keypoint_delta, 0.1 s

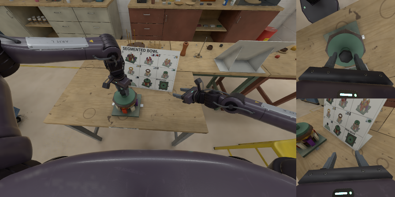R 193 502 384, -51 57 64, 78 0 62, 60. L -153 481 372, 0 100 0, -86 0 51, 54. Base. Head 0 56. Camera 641, 0 83 56, 100 0 0

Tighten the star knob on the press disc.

R500500500500500500500500500 L499501500513500472490499529 B500500500 E499500
